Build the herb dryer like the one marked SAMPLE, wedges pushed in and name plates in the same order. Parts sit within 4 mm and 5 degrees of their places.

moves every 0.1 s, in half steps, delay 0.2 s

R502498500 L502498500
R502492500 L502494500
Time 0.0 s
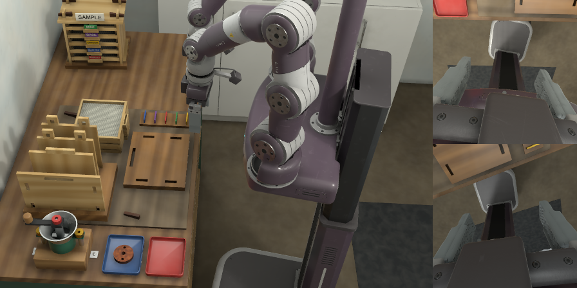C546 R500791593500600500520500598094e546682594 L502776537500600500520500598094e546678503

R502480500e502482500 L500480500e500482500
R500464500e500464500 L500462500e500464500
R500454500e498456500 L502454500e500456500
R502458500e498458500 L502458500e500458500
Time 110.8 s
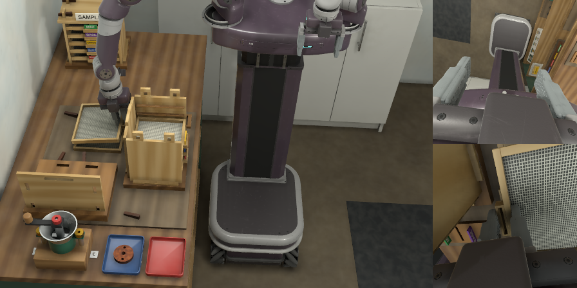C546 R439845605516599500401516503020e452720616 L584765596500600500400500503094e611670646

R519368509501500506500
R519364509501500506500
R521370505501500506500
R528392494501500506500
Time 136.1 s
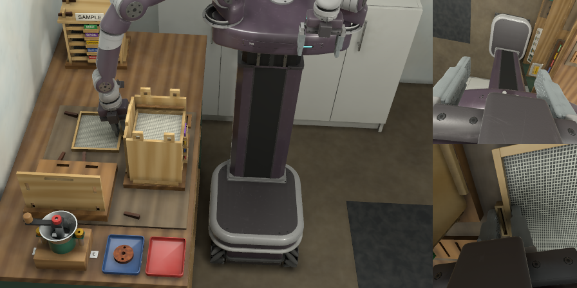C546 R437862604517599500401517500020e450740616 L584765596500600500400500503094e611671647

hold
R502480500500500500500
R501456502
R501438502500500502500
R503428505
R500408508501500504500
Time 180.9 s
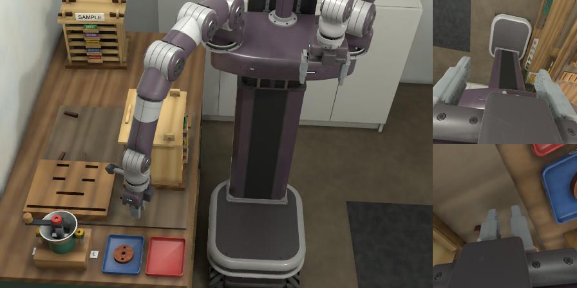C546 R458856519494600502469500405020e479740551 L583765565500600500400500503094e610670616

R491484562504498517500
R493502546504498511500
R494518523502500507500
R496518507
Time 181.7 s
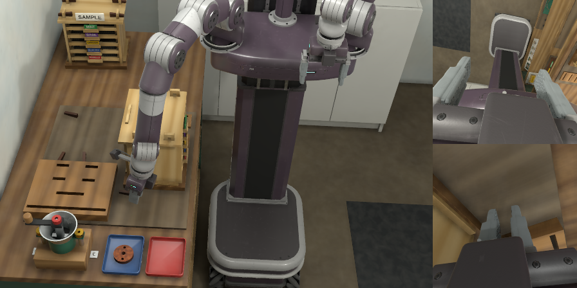C546 R455857532482598505470499405020e479736553 L583765565500600500400500503094e610670616

R491478522523494481500
R490480526527494474500
R492486527527494474500
R496500524519494482500
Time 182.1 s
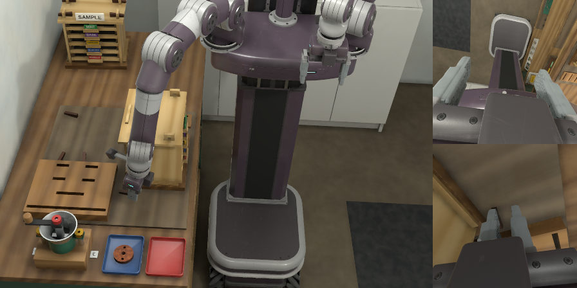C546 R454854535490598515473512404020e475736553 L583765565500600500400500503094e610670616

R500514516508496492500
R502514511
hold
hold
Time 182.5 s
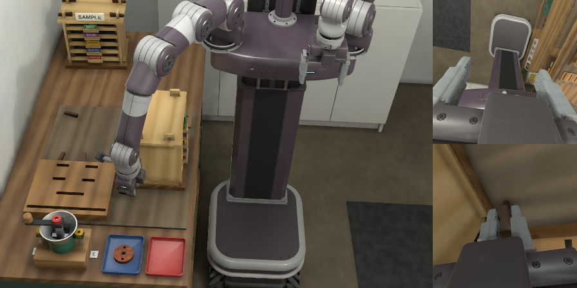C546 R453855539500596527479526406020e473741554 L583765565500600500400500503094e610670616

hold
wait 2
R500498502
hold
hold
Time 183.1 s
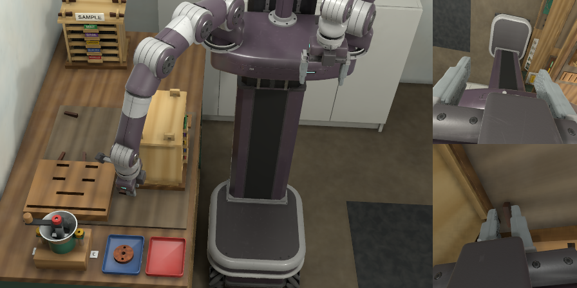C546 R452855539500596526479526406020e473741554 L583765565500600500400500503094e610670616

hold
R501506502500504500500
R503514505
R502518507500504498500
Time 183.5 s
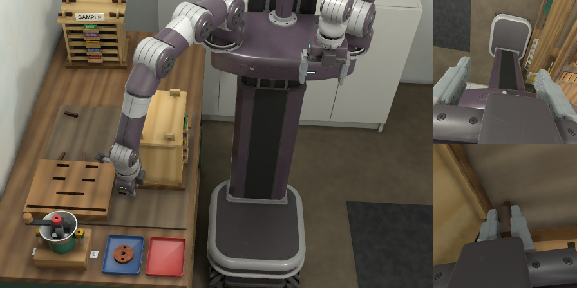C546 R452856539500596526478526406020e472742554 L583765565500600500400500503094e610670616

R502516507
R502516507500500500500
R503512505
R501506502
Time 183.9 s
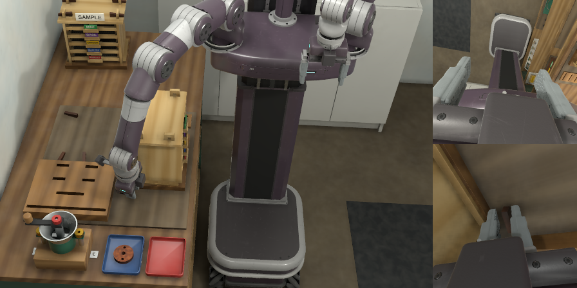C546 R452860540501596527476526406020e472746554 L583765565500600500400500503094e610670616

R501500502
hold
R501498502500500500480
hold
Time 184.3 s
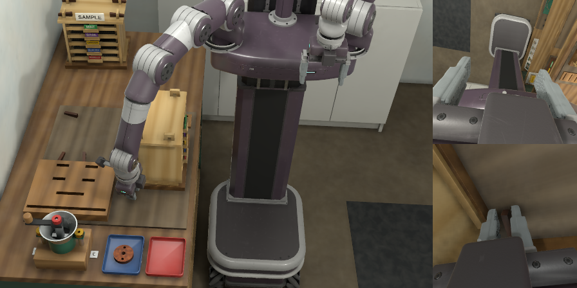C546 R452861540501596527477526406020e472747554 L583765565500600500400500503094e610670616

hold
hold
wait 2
R502482492
R502464484
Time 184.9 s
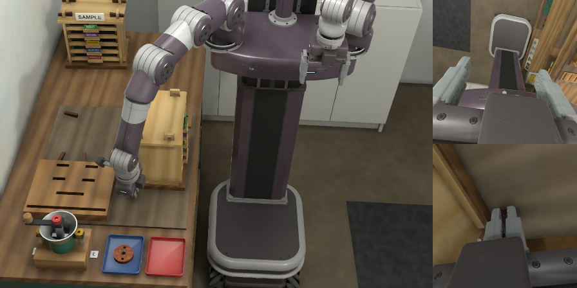C546 R452861540501596527477527406009e472747554 L583765565500600500400500503094e610670616

R501444478500502502500
R502428476500506502500
R503412480497518503500
R503400488497530505500
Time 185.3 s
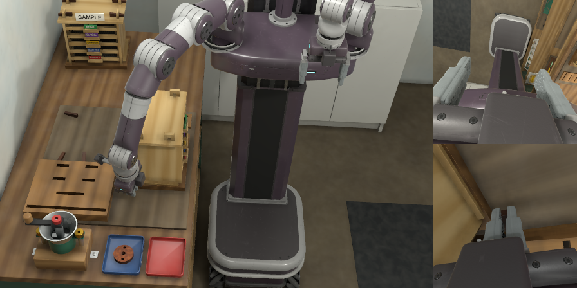C546 R452851535501596527474526407009e473739554 L583765565500600500400500503094e610670616

R503386495496542507500
R504374499496552509500
R504368501493556511500
R503370505493556511500
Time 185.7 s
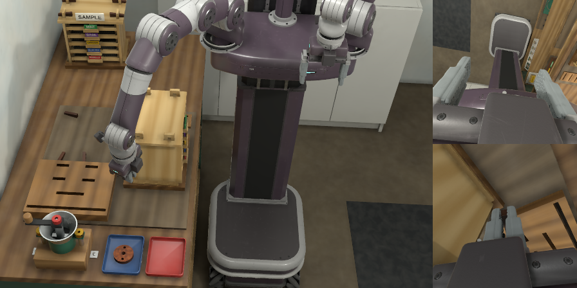C546 R453828533502598522448520417009e476719558 L583765565500600500400500503094e610670616

R509386514496554509500
R519410531496552509500
R533440559496554509500
R545466585494554507500
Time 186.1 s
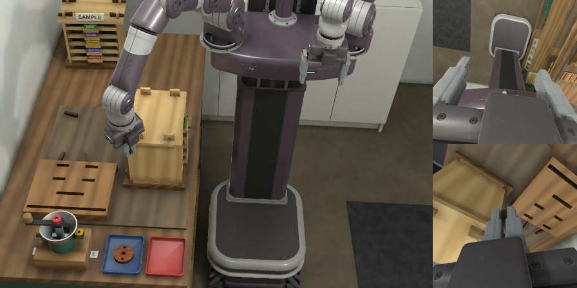C546 R454805536501599516418510443009e481699568 L583765565500600500400500503094e610670616

R555484604495556505500
R559494613495558505500
R562500618495558505500
R562502618495556505500
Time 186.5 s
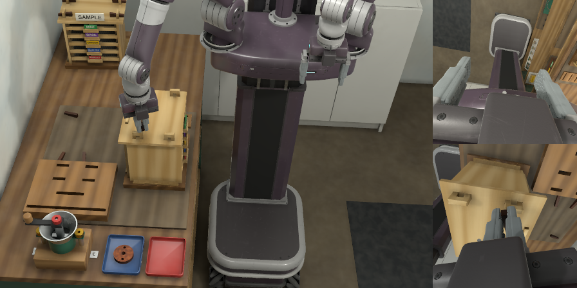C546 R465800556502599510402504480009e487686581 L583765565500600500400500503094e610670616

R558504609495552503500
R551506595495546503500
R539516571498534501500
R525526549500522500500
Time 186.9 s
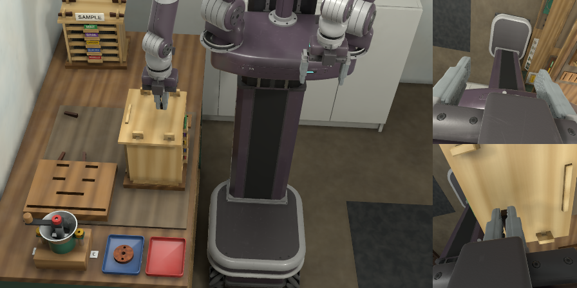C546 R477801578501600504401501517009e492679593 L583765566500600500400500503094e610670616

R512532528
R505532512500504500500
R501520504
hold
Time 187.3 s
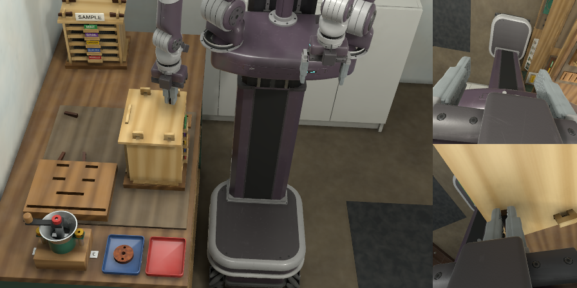C546 R480808585502600504404501527009e488682592 L583765566500600500400500503094e610670616

hold
hold
R501502502
R499506504
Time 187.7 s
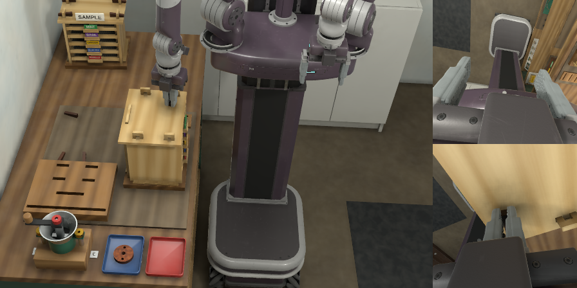C546 R480808585502600504404501527009e488683592 L583765566500600500400500503094e610670616

R498504508
R500500508
R499498506
R497498503502498500500
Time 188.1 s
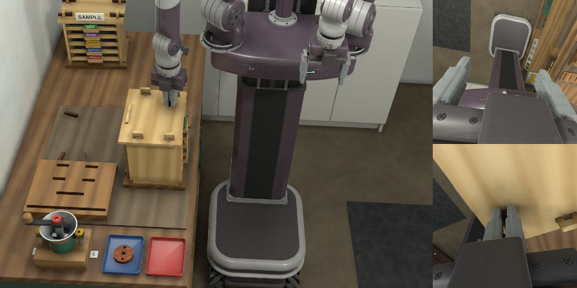C546 R480809586502600504404501527009e487683592 L583765565500600500400500503094e610670616

R501498502502488500500
R510498502502476500500
R514498501500468500500
R516498504500466500500
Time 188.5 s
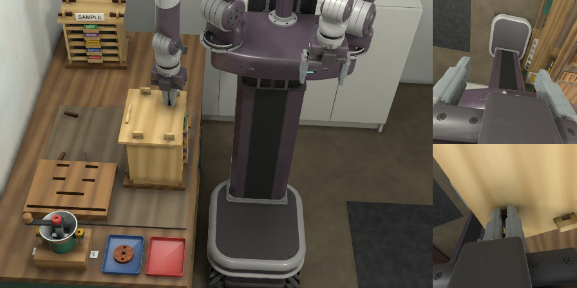C546 R480809587501600505402500519009e488684592 L583765565500600500400500503094e610670616

R511498505500478500500
R507498504500492500513
hold
R501500502
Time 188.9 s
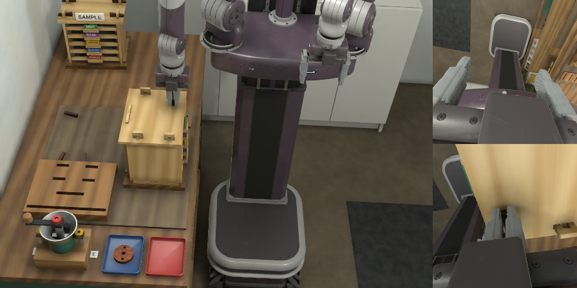C546 R482809587500600504400500502010e490683593 L583765565500600500400500503094e610670616

R500500500
hold
hold
R502496500
R502480500e513486513
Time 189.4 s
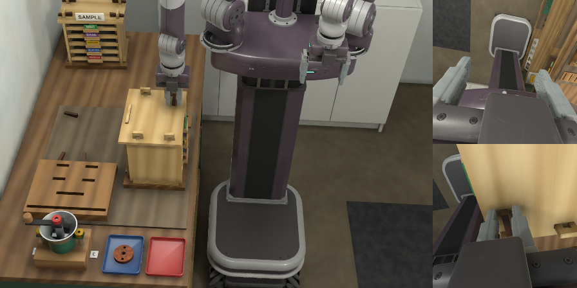C546 R482809587500600505400500502022e489684593 L583765565500600500400500503094e610670616

R502466500500498500540e525474524
R501464502500488498540e526474527
R503470505500474498527e523482526
R503484505501454496500e516494518
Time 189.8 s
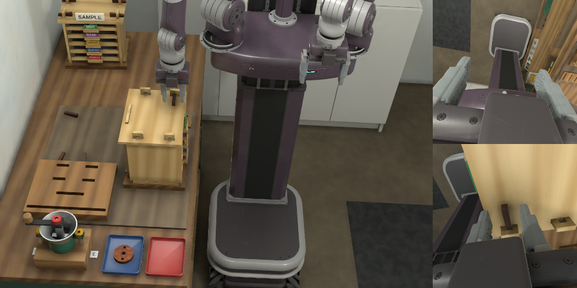C546 R482804587501600505400501499062e493679597 L583765566500600500400500503094e610669616

R502494507503436495500e507500506
R500500508504424493500
R500500510504418493500
R502500511504414493500e499502498
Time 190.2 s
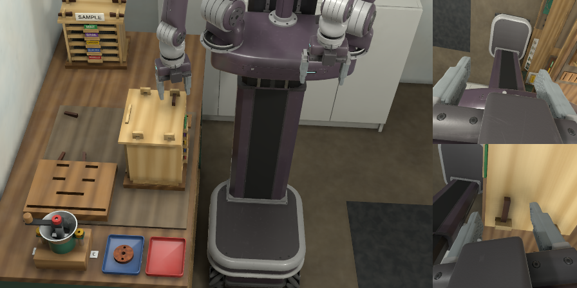C546 R482802589502600507410505457069e495678599 L583765566500600500400500503094e610670616

R502498511504414493500e507504506 Le500500500
R504498511504416493500
R502498511502418492500
R502500509501428494500
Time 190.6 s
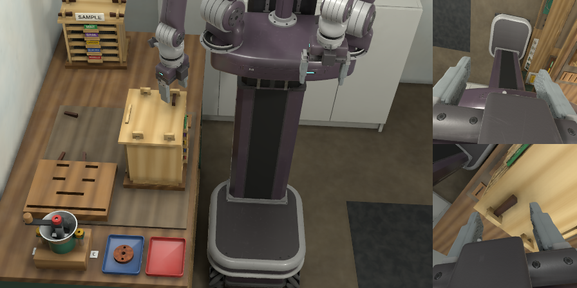C546 R482802591502599511452510413069e496679599 L583765566500600500400500503094e610670616

R501502506501444496500
R501512504500462498500
R501524502500478498500
R500528502
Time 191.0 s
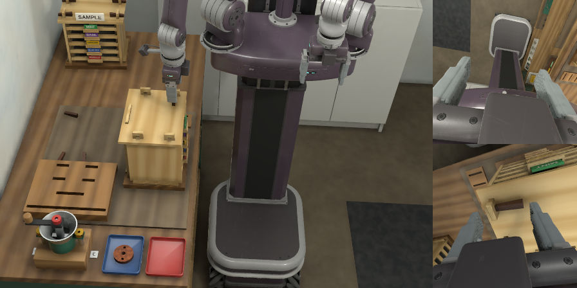C546 R482803592500599512494512401069e494679598 L583765566500600500400500503094e610670616

R500526500
R502516500
hold
hold
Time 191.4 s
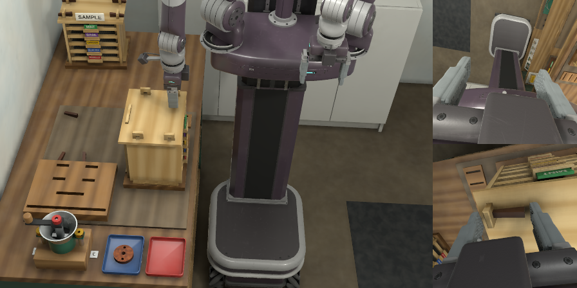C546 R482809592501599513498513401069e491684594 L583765565500600500400500503094e610670616

hold
R500498502500500500493
R499500504
R499500506501500502491
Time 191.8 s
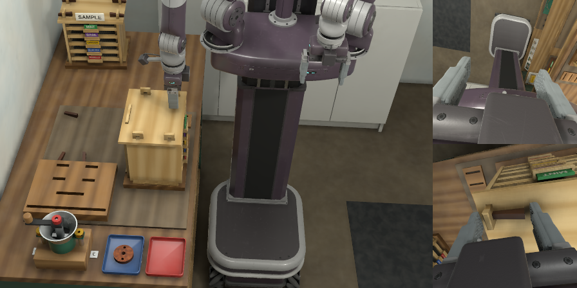C546 R482809592501599512497512401065e491684595 L583765566500600500400500503094e610670616

R500498508
R502498509502500500494
R502498511504500499500
R502498509506500499493
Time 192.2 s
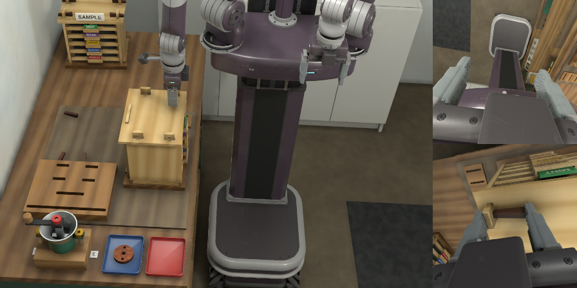C546 R482809594500599513497513401051e492684596 L583765565500600500400500503094e610670616

R502500509506500499500
R502500509506500499494
R502500507506500499500
R501498504506500499490
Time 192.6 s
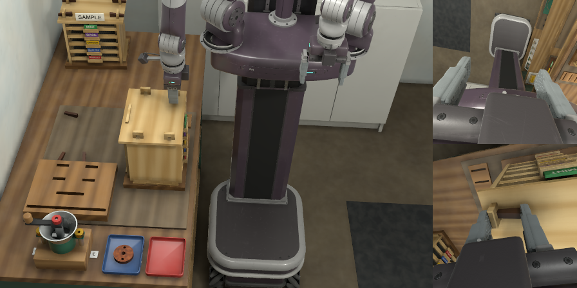C546 R482809595500598517497517402040e491684595 L583765565500600500400500503094e610670616

R501498502506500499500
R500498500504500501500
hold
R502500500
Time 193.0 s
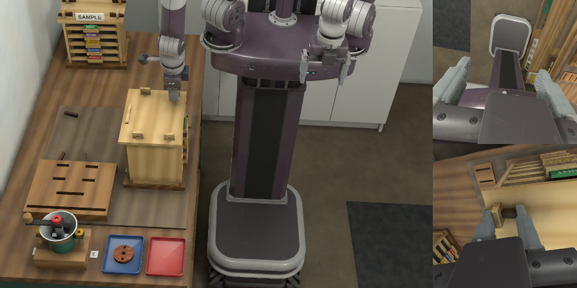C546 R482809596501598521497521402033e491685594 L583765566500600500400500503094e610670616

hold
hold
R502500500500500500511
hold
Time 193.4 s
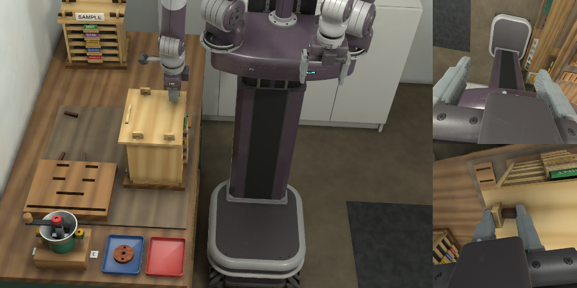C546 R482809596500598521497521402032e491685594 L583765566500600500400500503094e610670616

hold
R500498500
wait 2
R502494500
R501478496
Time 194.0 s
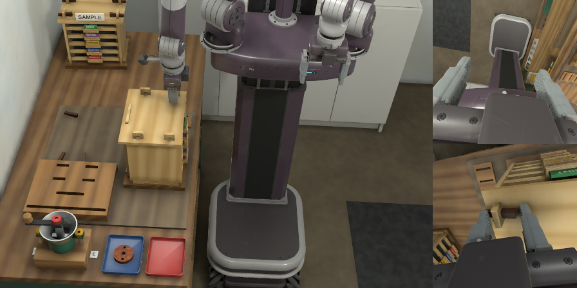C546 R482809596500598521497521402043e491685594 L583765566500600500400500503094e610670616

R498462493
R484460498
R463466508
R433480521
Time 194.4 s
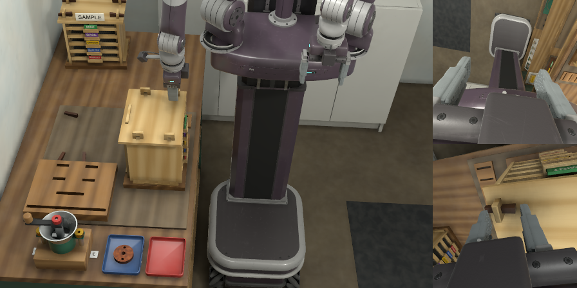C546 R481804595500598521497521402043e494680597 L583765565500600500400500503094e610670616

R405492535502500500477
R383498544
R374500546
R373508548500502502500
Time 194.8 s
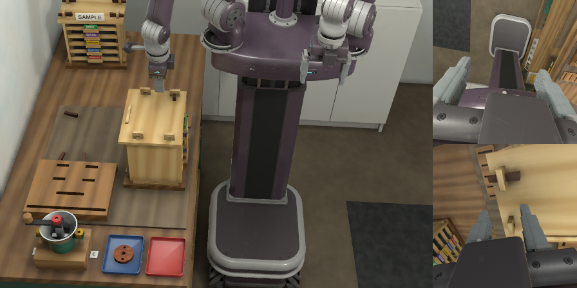C546 R465800600501598521497521402021e485680602 L583765566500600500400500503094e610670616

R376522546499504504500
R385550542497508505500
R397576537492514506500
R406592533490518508500
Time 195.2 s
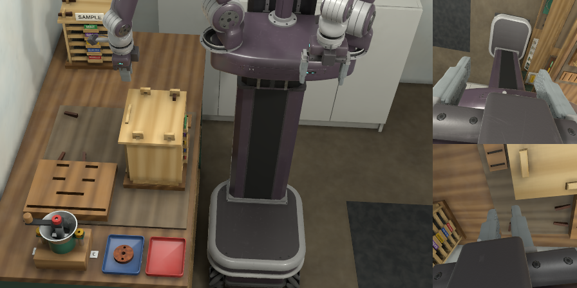C546 R439804609501598520495520402020e468689607 L583765566500600500400500503094e610670616

R411598530489518510500
R415602529489518510500
R417602529490518508500
R415602529490520508500
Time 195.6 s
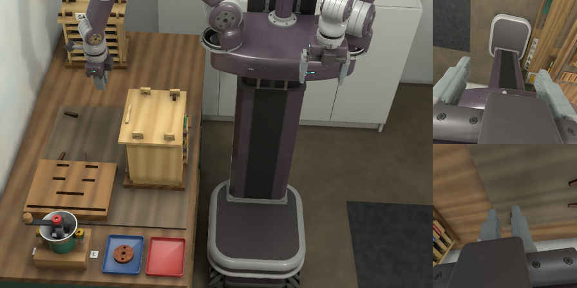C546 R419823616500599513482512402020e450708613 L583765566500600500400500503094e610670616

R417598529489518510500
R430588524490516508500
R446576518492512506500
R469560511497508505500
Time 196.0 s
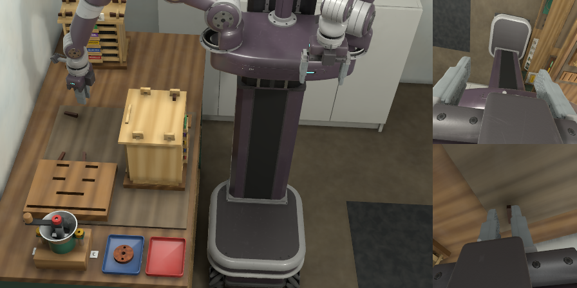C546 R401845622498600505469504405020e440731620 L583765566500600500400500503094e610670616

R488544505
R498524501
hold
R502498499500500502500
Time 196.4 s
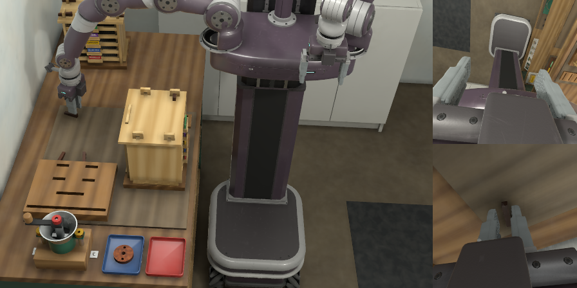C546 R395856624496600503464501407020e438743621 L583765566500600500400500503094e610670616

R502498499
hold
hold
R502498500
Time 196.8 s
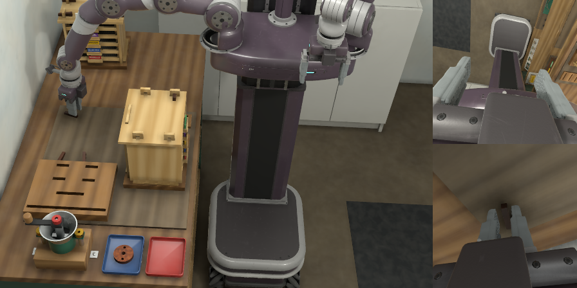C546 R395857624496600503464501407020e438743621 L583765566500600500400500503094e610670616

R502502500500498502500
R503510503500496502500
R503516503500496500500
R501518502
R500516500
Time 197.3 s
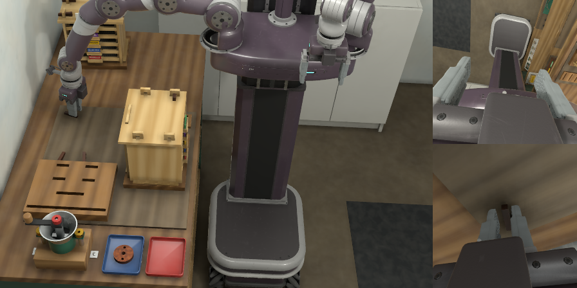C546 R395859624495600502466500406020e438745622 L583765566500600500400500503094e610670616

R502514499
R502508499
R502502500
hold
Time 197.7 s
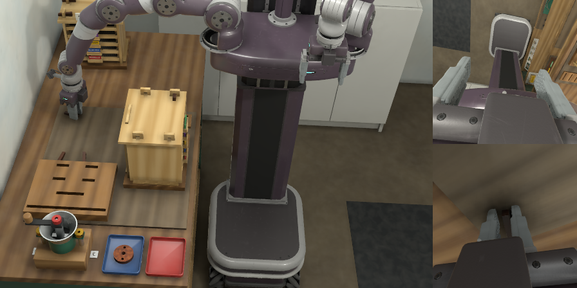C546 R395862624495600502466501406020e438748622 L583765566500600500400500503094e610670616

hold
R502498499500498500480
R502500499
hold
hold
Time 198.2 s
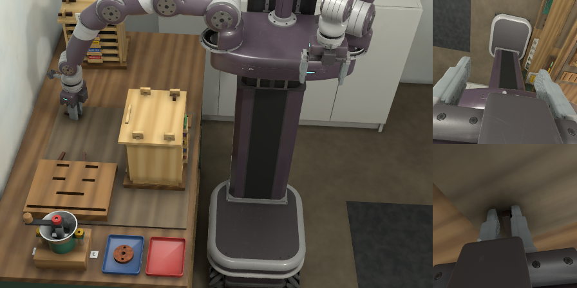C546 R395862624495600502467501406009e438748622 L583765566500600500400500503094e610670616

hold
hold
R504480499
R507456498500504500500
R517430490500516500500
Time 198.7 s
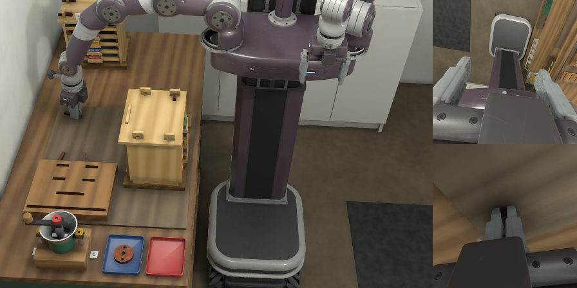C546 R395861624495600502467501406009e438747622 L583765566500600500400500503094e610670616

R536414480498530500500
R551396467498544500500
R563386460499554498500
R568382457499558496500
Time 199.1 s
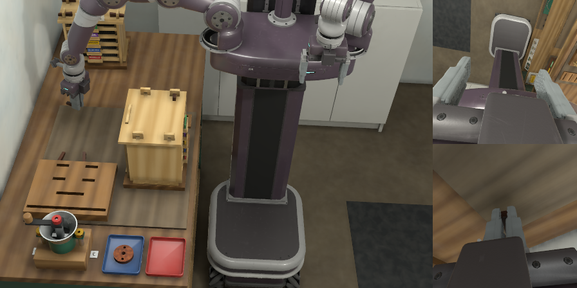C546 R401844620494600502449499414009e441727619 L583765566500600500400500503094e610670616

R568384459499558496500
R568384459499560496500
R570384457499560496500
R578394451499562496500
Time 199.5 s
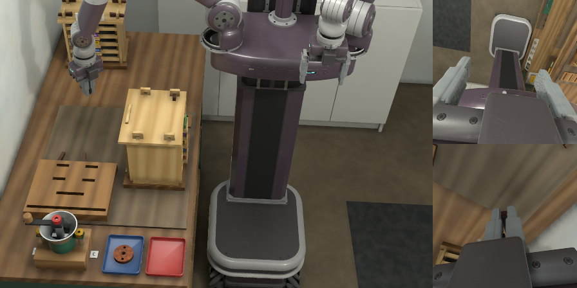C546 R415820611496600504418499443009e453703613 L583765566500600500400500503094e610670616

R588412443499564498500
R600446434499562498500
R612476428499562496500
R610494428501558496500
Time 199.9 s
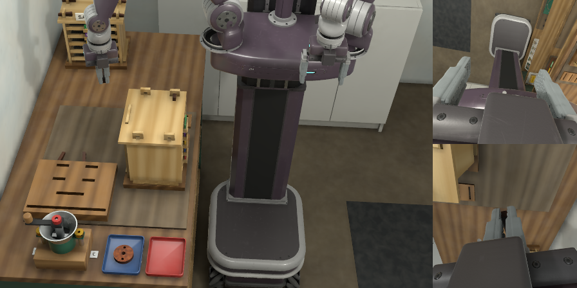C546 R433802600498600504401499484009e471687607 L583765566500600500400500503094e610670616

R602504436500552498500
R580516451499540498500
R555526468499528498500
R530534487
